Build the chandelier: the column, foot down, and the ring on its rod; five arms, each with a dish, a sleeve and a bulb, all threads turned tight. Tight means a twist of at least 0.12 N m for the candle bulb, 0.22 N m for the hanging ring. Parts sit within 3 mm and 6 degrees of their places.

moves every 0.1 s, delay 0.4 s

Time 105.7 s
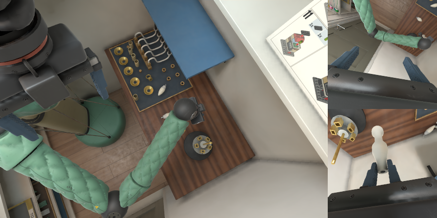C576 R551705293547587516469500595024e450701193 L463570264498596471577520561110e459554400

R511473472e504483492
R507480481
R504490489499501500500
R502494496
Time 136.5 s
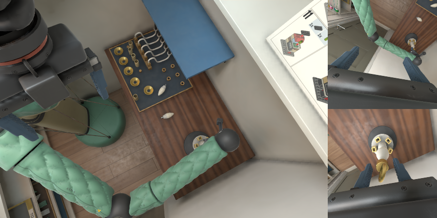C576 R562722261500600500598500521052e457693195 L463570263498596471577520561110e459554400

R498497502
hold
hold
hold
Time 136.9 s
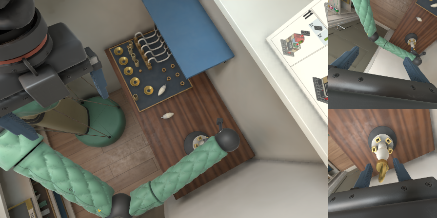C576 R562722261500600500598500521052e457693195 L462570264498596471577520561110e458554400

hold
R499498502500476500500e506491501
R499498502500452500500
R499497500500445499500
R498498500500445500500
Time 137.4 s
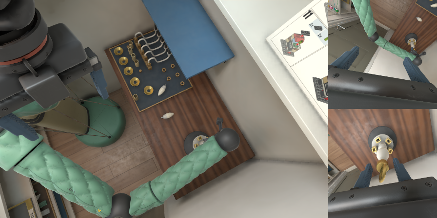C576 R562721261500600500598500521052e457693195 L462570264498596471577520561110e458554400

R498497501500445500500e507486499
R499498502500443500500
R499498501500444500500
R498499501500445500500
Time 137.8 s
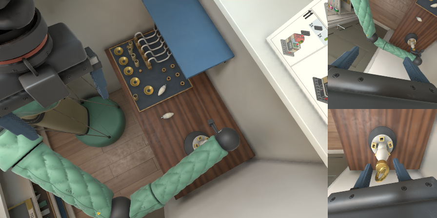C576 R562722261500600500563500577052e458686191 L463570264498596471577520561110e458554400

R499497501500445500500
R499498501500444500500e506489501
R498498501500446500500
R498497501500446499500
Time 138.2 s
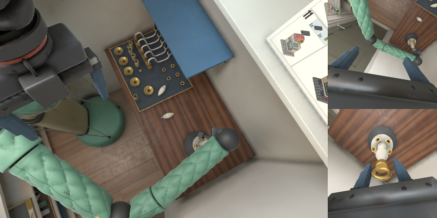C576 R562722261500600500473500596052e459681189 L463570264498596471577520561110e459554400

R499498501500446500500
R499498501500447500500
R499498501500458500500
R498498501500474500465
